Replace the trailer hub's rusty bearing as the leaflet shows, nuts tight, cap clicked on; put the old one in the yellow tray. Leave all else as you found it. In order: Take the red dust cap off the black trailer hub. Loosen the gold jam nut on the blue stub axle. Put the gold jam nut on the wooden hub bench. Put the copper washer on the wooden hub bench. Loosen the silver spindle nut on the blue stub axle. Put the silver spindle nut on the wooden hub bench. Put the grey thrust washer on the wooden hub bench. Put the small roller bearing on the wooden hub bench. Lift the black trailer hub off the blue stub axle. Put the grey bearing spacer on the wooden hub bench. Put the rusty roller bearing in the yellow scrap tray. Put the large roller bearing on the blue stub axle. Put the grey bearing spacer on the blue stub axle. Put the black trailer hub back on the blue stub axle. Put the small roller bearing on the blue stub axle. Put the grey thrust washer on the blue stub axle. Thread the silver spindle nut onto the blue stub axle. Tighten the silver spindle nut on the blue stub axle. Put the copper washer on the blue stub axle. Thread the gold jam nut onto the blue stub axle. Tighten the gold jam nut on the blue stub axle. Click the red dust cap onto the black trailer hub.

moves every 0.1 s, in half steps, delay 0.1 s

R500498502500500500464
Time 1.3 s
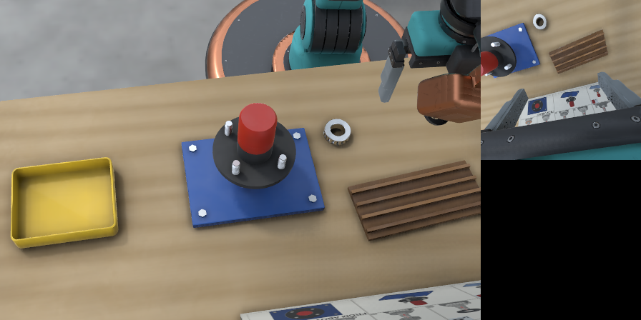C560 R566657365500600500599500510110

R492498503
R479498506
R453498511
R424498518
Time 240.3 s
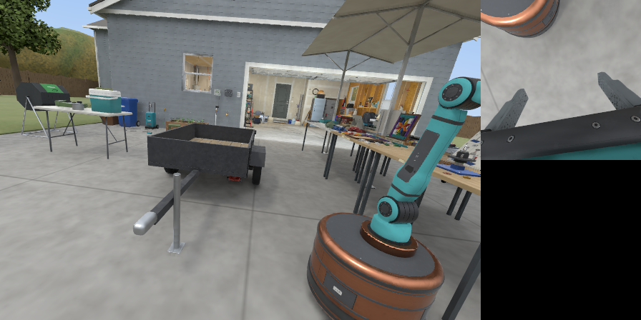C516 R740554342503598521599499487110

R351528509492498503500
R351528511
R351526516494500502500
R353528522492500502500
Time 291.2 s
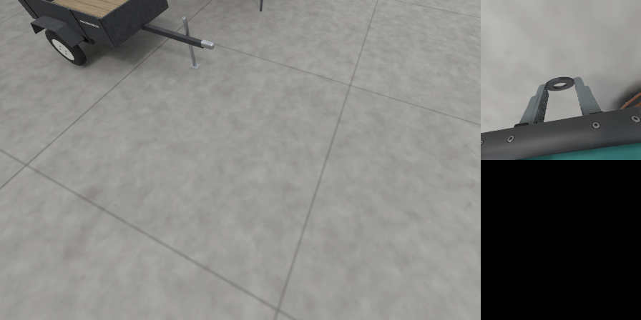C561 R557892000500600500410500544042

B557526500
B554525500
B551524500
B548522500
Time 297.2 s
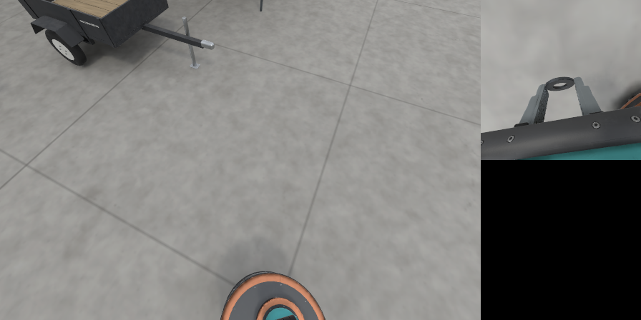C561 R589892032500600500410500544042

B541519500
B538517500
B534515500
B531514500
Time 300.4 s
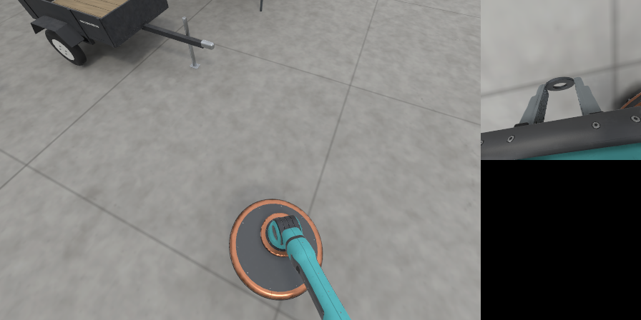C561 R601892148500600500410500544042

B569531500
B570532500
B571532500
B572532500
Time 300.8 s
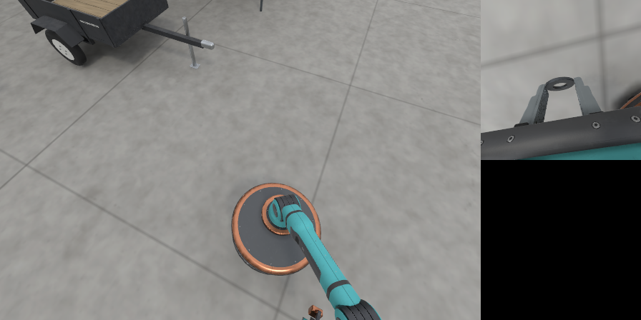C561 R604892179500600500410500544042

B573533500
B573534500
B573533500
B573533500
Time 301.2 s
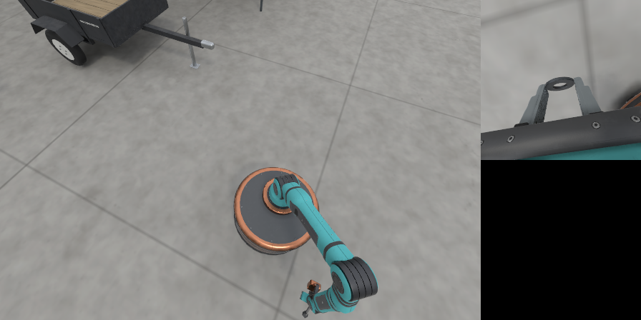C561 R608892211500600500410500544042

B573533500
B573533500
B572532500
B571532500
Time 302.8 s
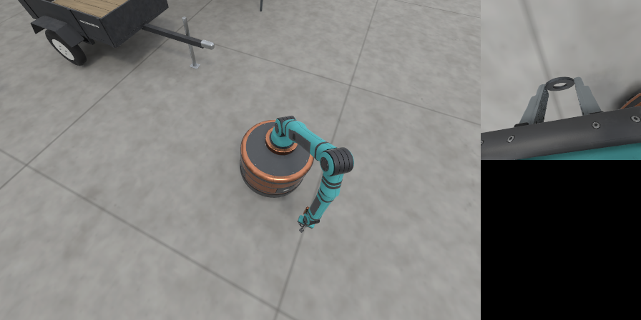C561 R619892326500600500410500544042

B539518500
B536516500
B532514500
B528513500
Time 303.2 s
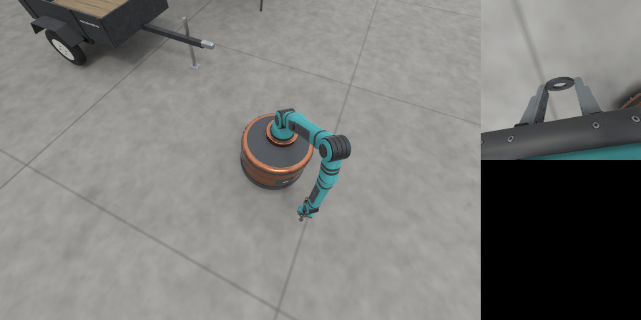C561 R621892343500600500410500544042

B524511500
B520509500
B517507500
B512506500
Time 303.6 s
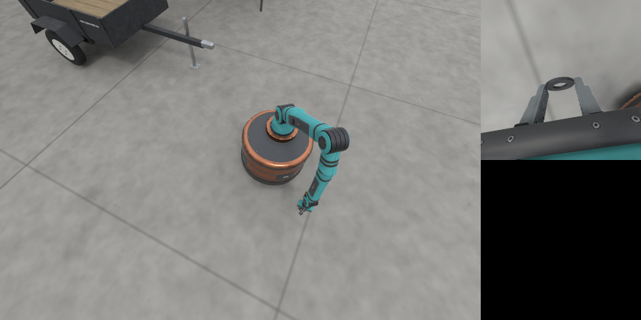C561 R622892353500600500410500544042

B508504500
B504502500
B503501500
B504502500
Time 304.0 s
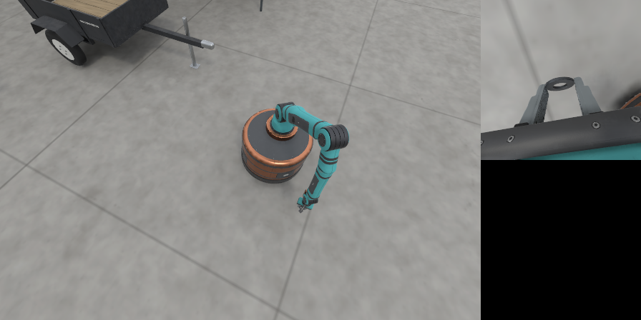C561 R623892357500600500410500544042

B508503500
B512505500
B517508500
B521510500
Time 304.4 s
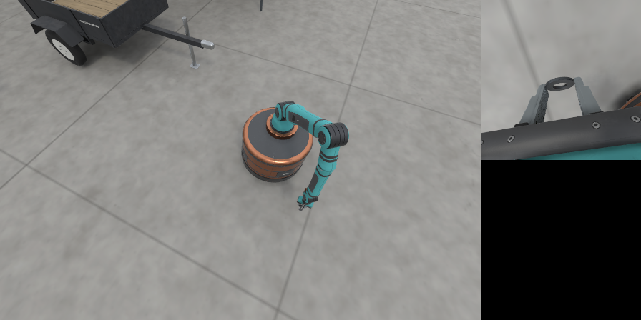C561 R623892361500600500410500544042

B525511500
B528512500
B532514500
B536516500
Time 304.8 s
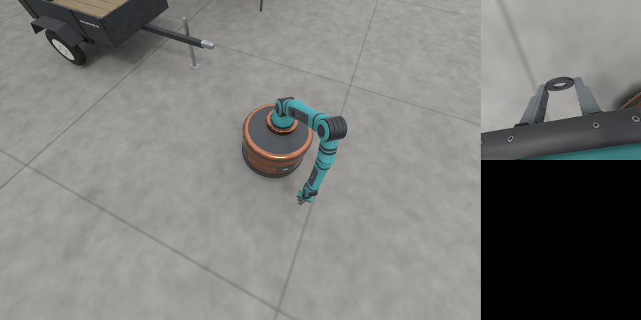C561 R624892372500600500410500544042

B540518500
B543520500
B546521500
B549522500
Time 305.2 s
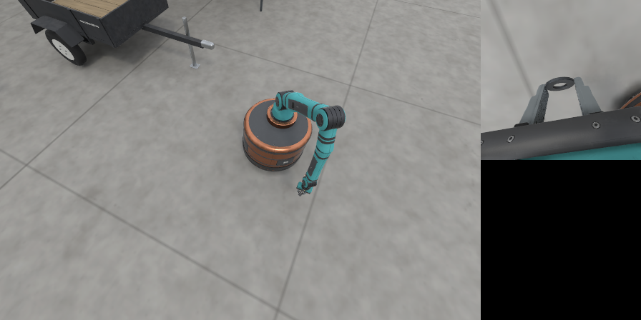C561 R626892390500600500410500544042

B552523501
B555525501
B558526500
B561527500
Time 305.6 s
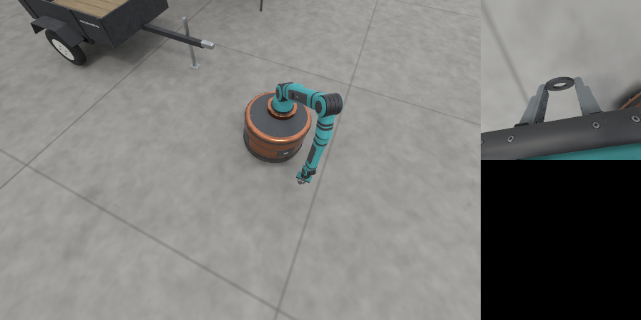C561 R629892414500600500410500544042

B563528500
B565529500
B566530500
B568531500
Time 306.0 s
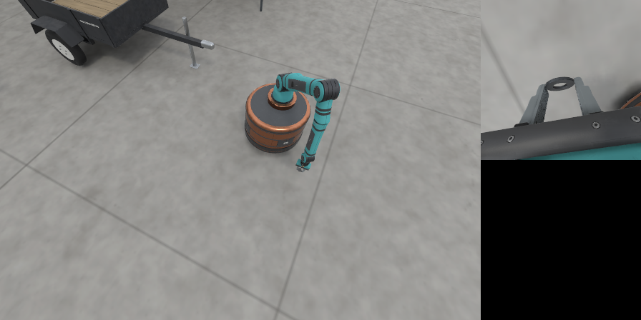C561 R632892442500600500410500544042

B570532500
B571532500
B572532501
B572532501
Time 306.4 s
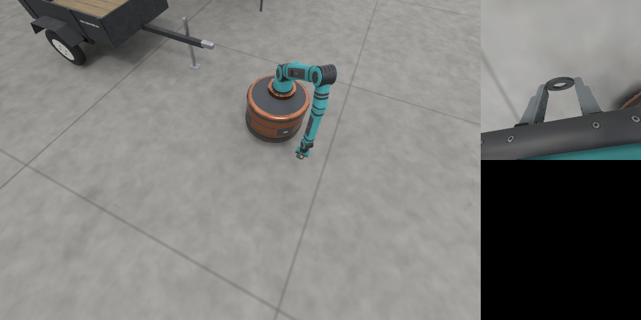C561 R635892474500600500410500544042

B573533500
B573533500
B574533500
B573533500
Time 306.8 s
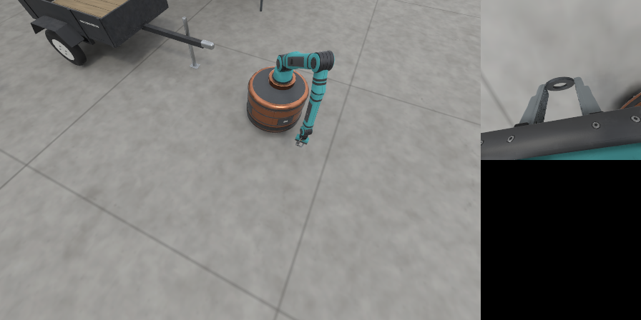C561 R638892507500600500410500544042

B573533500
B572532500
B571532500
B570531500
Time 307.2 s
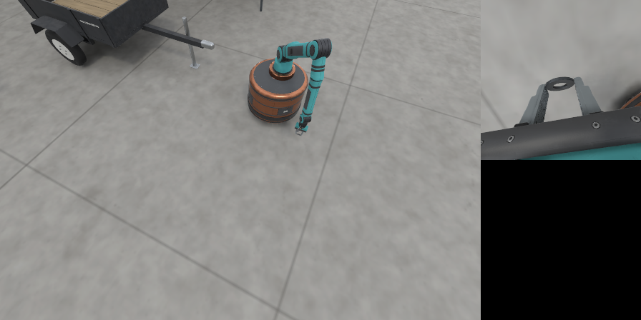C561 R642892539500600500410500544042

B569531501
B567530500
B565530500
B563529500
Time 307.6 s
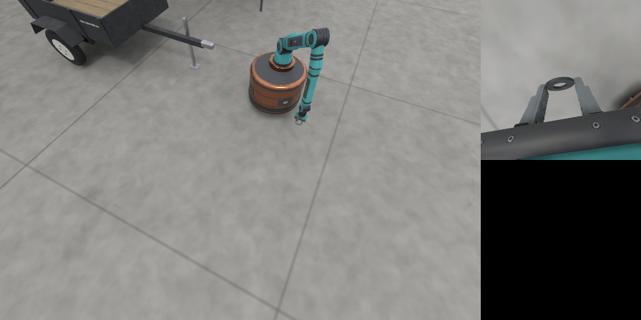C561 R645892570500600500410500544042

B561528501
B559526500
B557525500
B554524500
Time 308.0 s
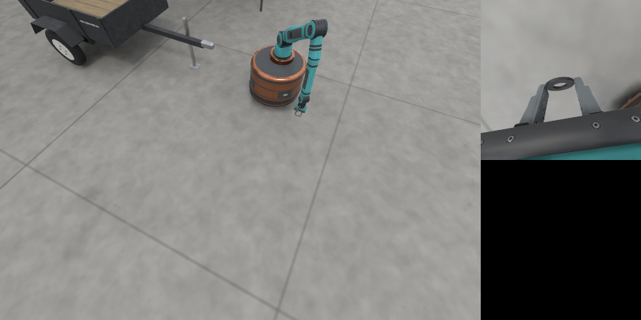C561 R648892597500600500410500544042

B550523500
B547521500
B544519500
B541518500
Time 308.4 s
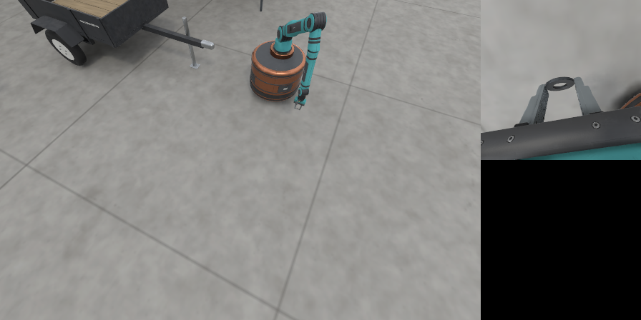C561 R650892619500600500410500544042

B537517500
B533515500
B530513500
B526512500
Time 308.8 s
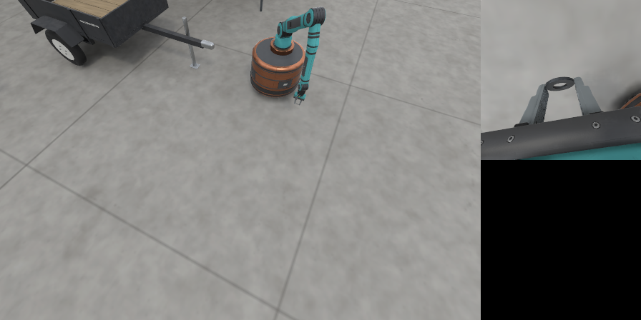C561 R652892635500600500410500544042

B522510500
B518508500
B514506500
B510505500
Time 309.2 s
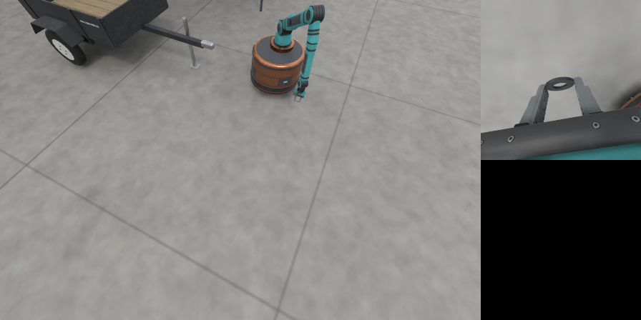C561 R653892645500600500410500544042

B506503500
hold
hold
hold
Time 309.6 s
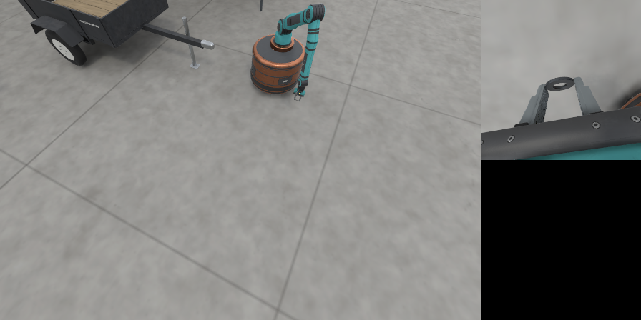C561 R653892647500600500410500544042

B501501500
B502503500
B504507500
B507512500
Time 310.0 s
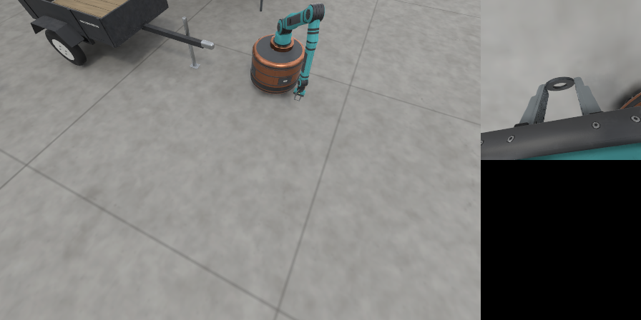C561 R652892648500600500410500544042

B511517500
B514522500
B516526500
B519531500
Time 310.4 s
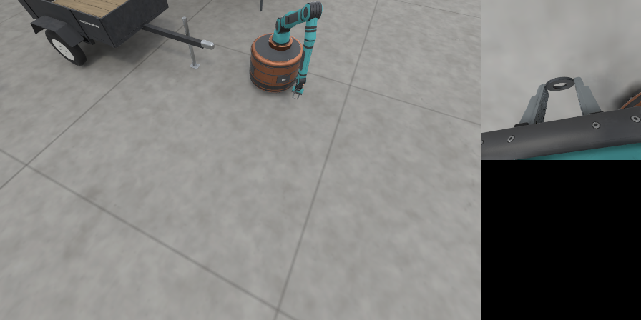C561 R648892656500600500410500544042

B521535501
B524538501
B526542500
B528546500
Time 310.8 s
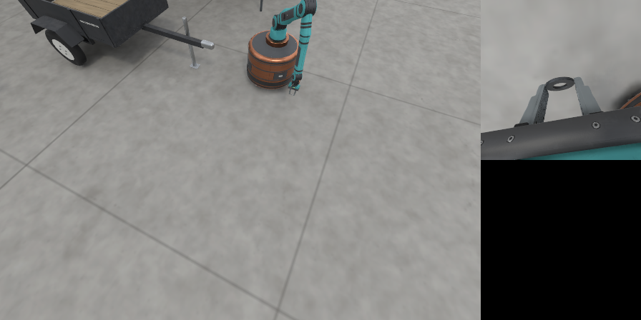C561 R640892671500600500410500544042

B530550500
B532552501
B535555500
B536558500
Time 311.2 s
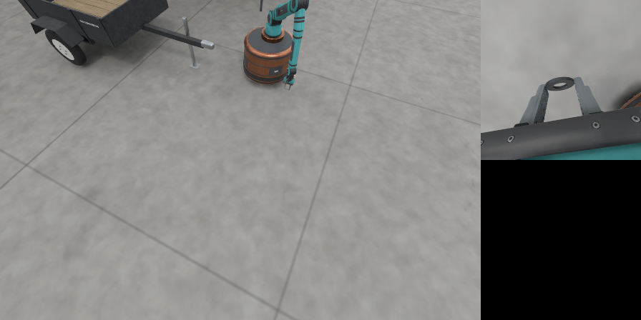C561 R629892692500600500410500544042

B537560500
B538562501
B540564501
B541565501
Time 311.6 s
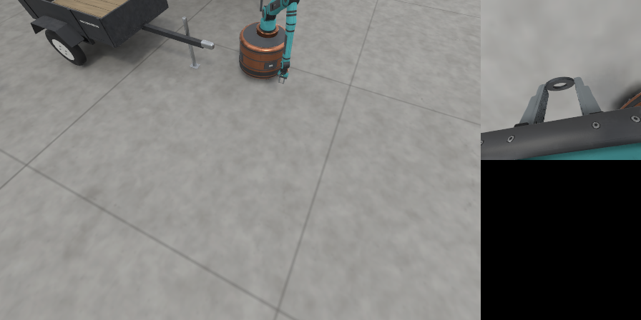C561 R615892718500600500410500544042

B541566500
B541567500
B541568501
B542568501
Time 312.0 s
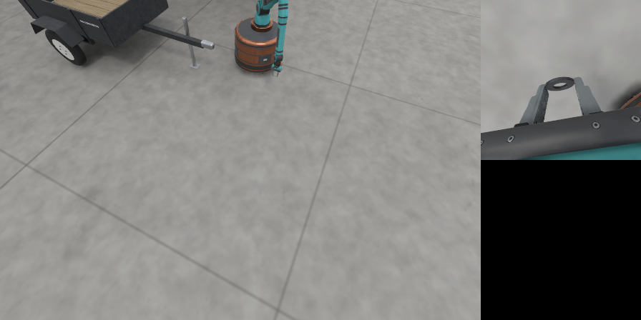C561 R600892746500600500410500543042

B542567500
B541567500
B540566501
B540565501
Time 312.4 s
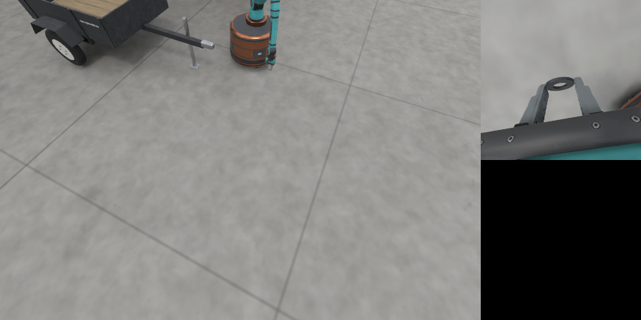C561 R584892775500600500410500543042

B539563500
B538561500
B537559501
B535557501
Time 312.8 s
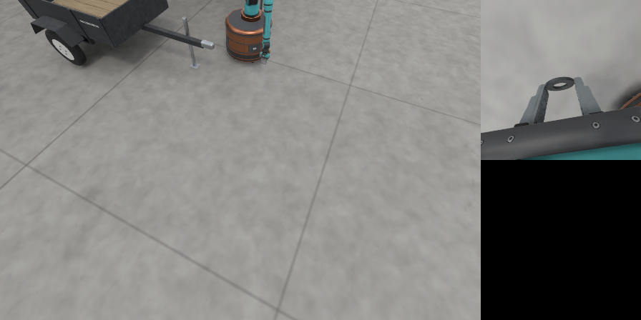C561 R570892801500600500410500543042

B533554500
B531551500
B530548500
B528544501
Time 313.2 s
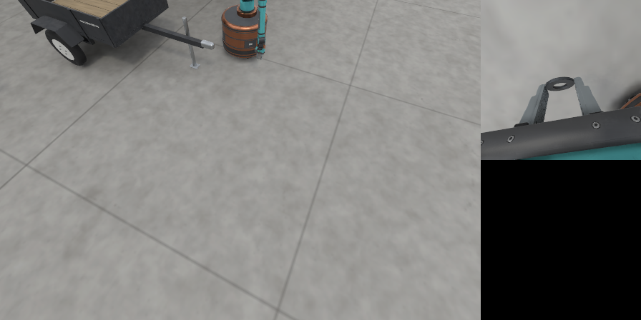C561 R558892824500600500410500543042

B525540501
B522536500
B520533500
B518529500
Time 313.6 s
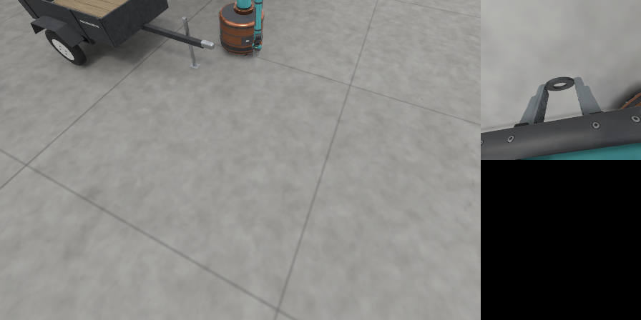C561 R549892840500600500410500543042

B515524500
B512519500
B509515500
B506511500
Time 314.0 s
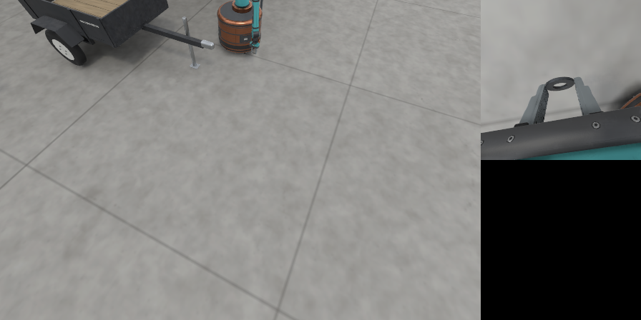C561 R544892850500600500410500543042

B503506500
B502502500
B503503500
B505508500
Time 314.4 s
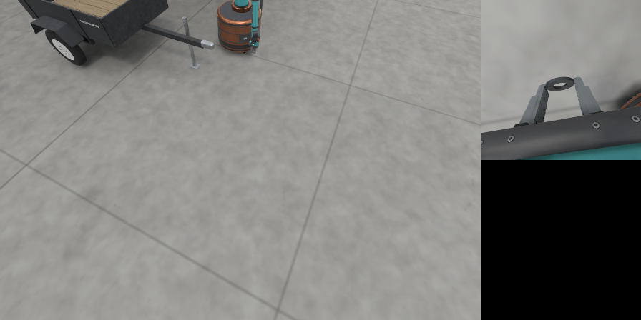C561 R542893853500600500410500543042

B508514500
B511518500
B514522500
B517526500
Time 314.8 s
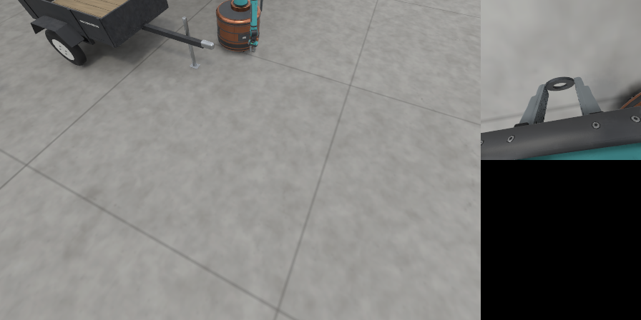C561 R539892859500600500410500543042

B519531500
B522535500
B524539500
B527543500
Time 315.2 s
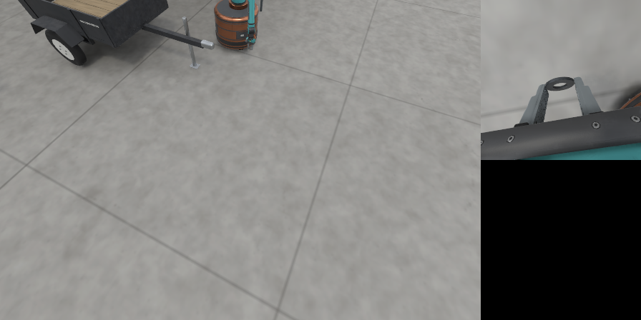C561 R532892872500600500410500543042

B529547500
B531550500
B533553500
B535555500
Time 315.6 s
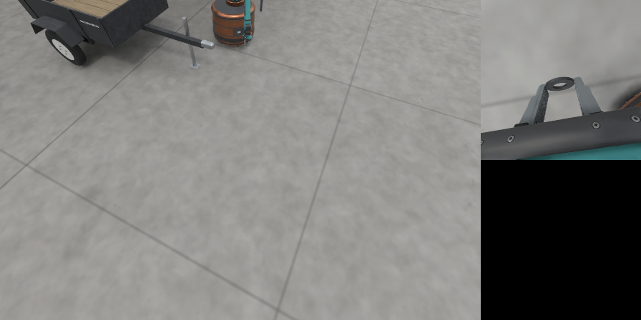C561 R520892892500600500410500543042

B536558500
B537560500
B539562500
B540564500
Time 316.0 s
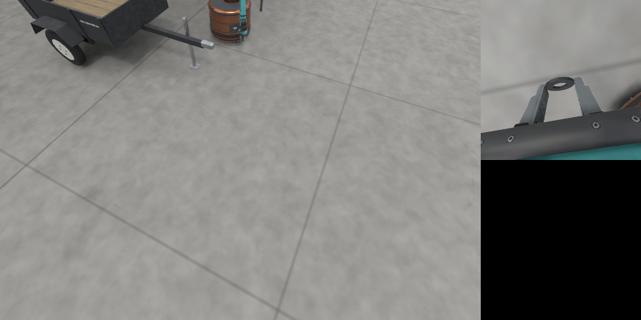C561 R507892917500600500410500543042

B541566500
B541567500
B542567500
B542567501
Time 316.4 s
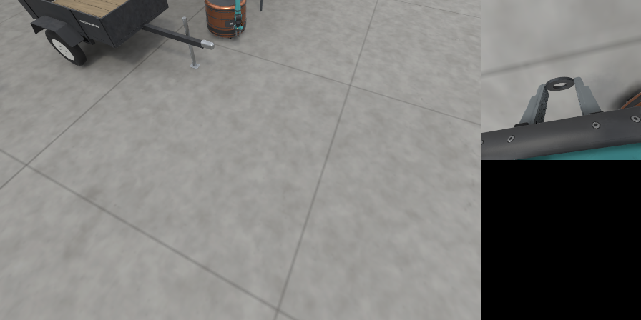C561 R492892945500600500410500543042

B542567501
B542567500
B541566499
B541566500
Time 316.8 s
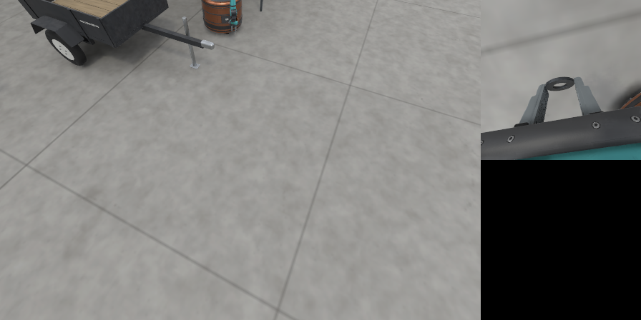C561 R476892974500600500410500543042

B540564500
B539563500
B538561500
B537559500
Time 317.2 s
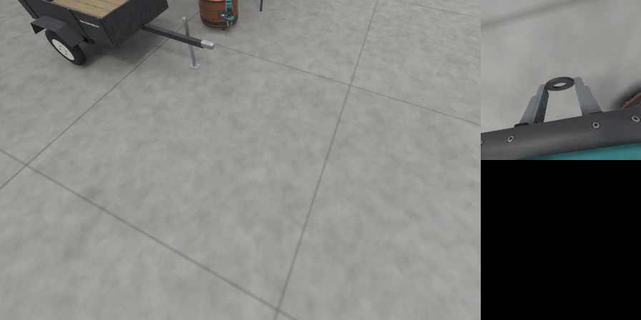C561 R461892999500600500410500543042

B535556500
B533553500
B531550500
B529547500
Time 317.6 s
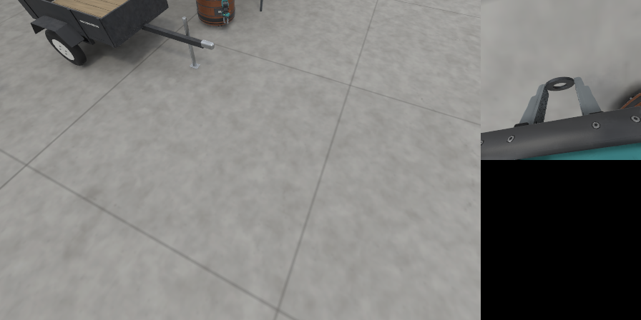C561 R448892999500600500410500543042

B527544500
B525540500
B523536500
B520532500
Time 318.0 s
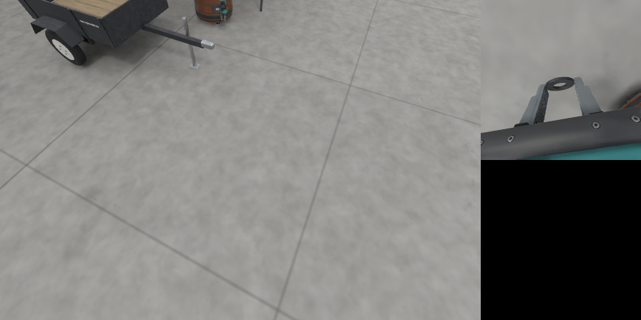C561 R438892999500600500410500543042

B517528500
B515524500
B512519500
B509514500
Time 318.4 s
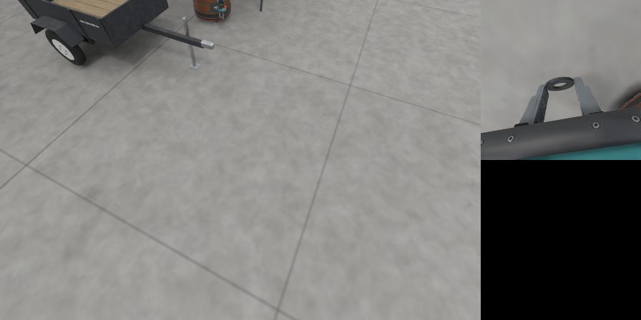C561 R432892999500600500410500543042

B506509500
B503505500
hold
hold
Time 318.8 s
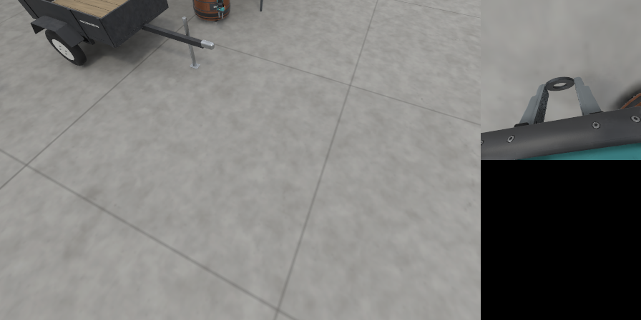C561 R430892999500600500410500543042

R500494500
R504480503
R506460504500502500500
R512426506
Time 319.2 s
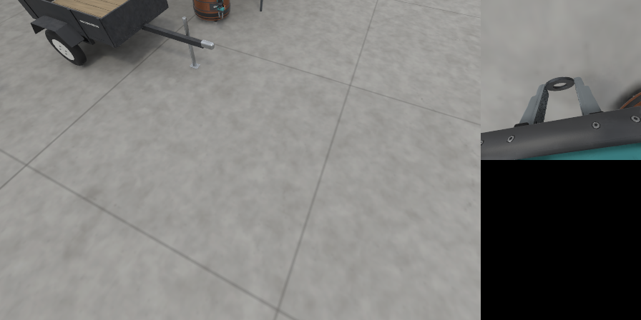C561 R430891999500600500410500543042

R517394507
R522368509500502500500
R524356513500504500500
R526352512
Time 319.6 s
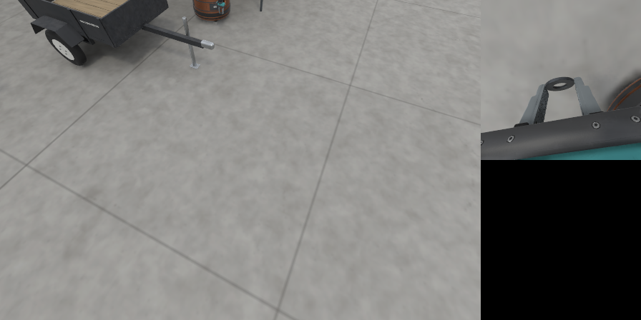C561 R433875999500600500410500544042

R525350510500504500500
R526350512
R526350511502504499500
R526350511502504499500
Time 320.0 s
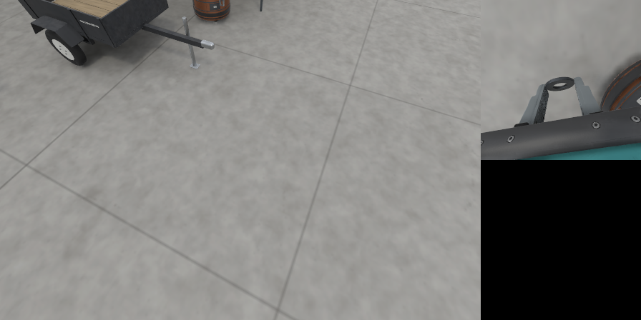C561 R437852999500600499411500546042

R526352511500504500500
R527352513500504500500
R528352514500504500500
R531352520500506500500
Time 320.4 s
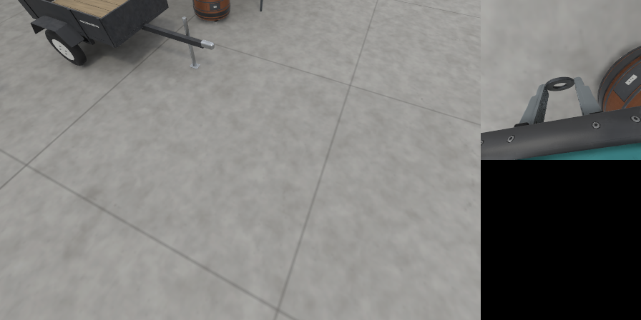C561 R441828999500600499412500548042

R536354524
R540358530500506500500
R546360536
R552364542502506499500
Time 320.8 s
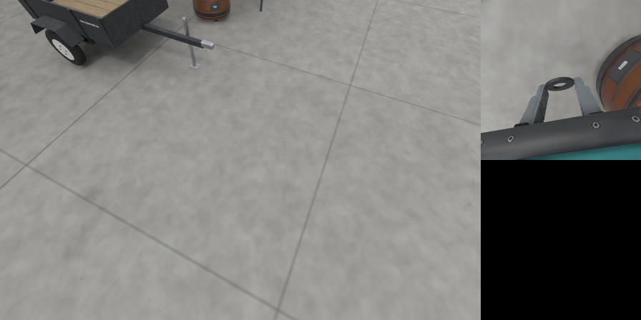C561 R447805999500600499414500550042

R557368550
R562374556502506499500
R566378563
R569382566500506500500
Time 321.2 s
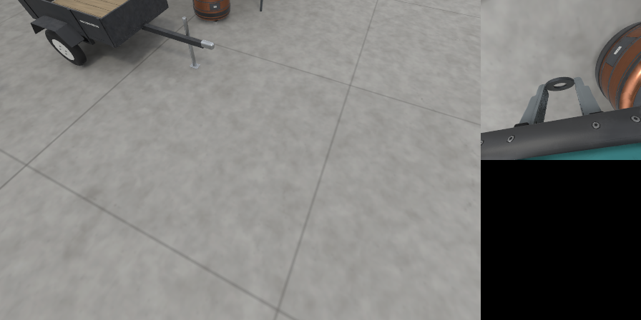C561 R456785999500600500415500553042

R571384569
R571388571500506500500
R573388572
R573388572502506499500
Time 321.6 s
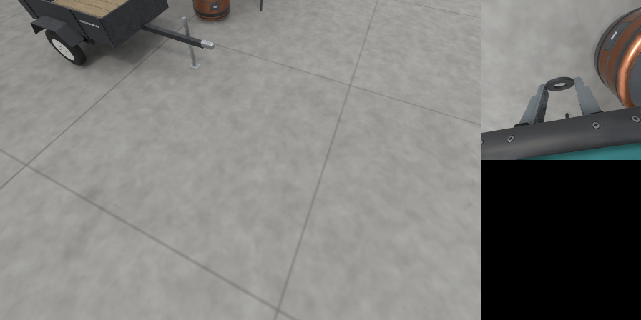C561 R468767999500600499417500555042

R574388571502506499500
R573390572502506499500
R573388571502506499500
R572390571
